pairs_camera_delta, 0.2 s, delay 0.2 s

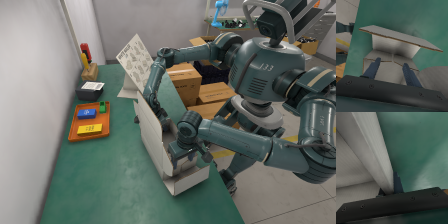R -18 78 822, 32 58 75, -47 -60 65, 9. L 54 185 618, -4 73 68, -87 30 -38, 61. Base. Camera 632, 3 -75 -66

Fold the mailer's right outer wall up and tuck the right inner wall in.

R: position x=+0 y=+12 z=+12 rotation rx=+0.6 ry=+0.8 rz=-1.3 grip=-2 | L: position x=-1 y=+8 z=+6 rotation rx=+0.0 ry=+0.5 rz=-0.3 grip=+1 | base forward=+0 left=+0 turn_left=+0.0
